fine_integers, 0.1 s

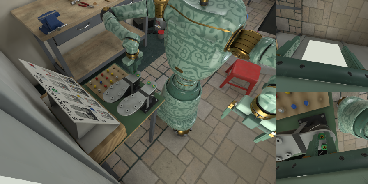R 398 -157 146, 0 1 -100, -100 -5 0, 20. L 407 412 307, 0 0 -100, 0 100 0, 110. Base. Camera 804 332 830, -38 -43 -82, -73 69 -2
39783,-15662,14604,-22705,21673,87,1964,40650,41209,30682,14,-31415,-8,11000,0,0,0

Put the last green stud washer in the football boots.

39826,-15642,14462,-22841,21613,-18,3464,40662,41191,30688,14,-31419,-13,11000,-2,-5,-1
